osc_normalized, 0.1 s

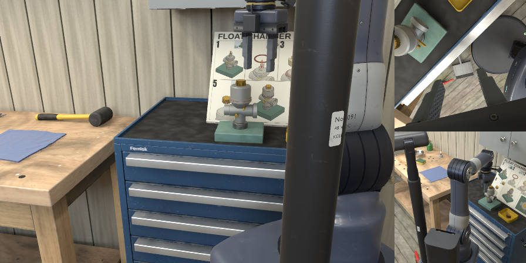R 407 -69 221, 1 -1 -100, -90 -43 -1, 50. Base. Camera -320 378 366, 87 -35 -34, -38 -93 -2

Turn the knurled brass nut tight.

done
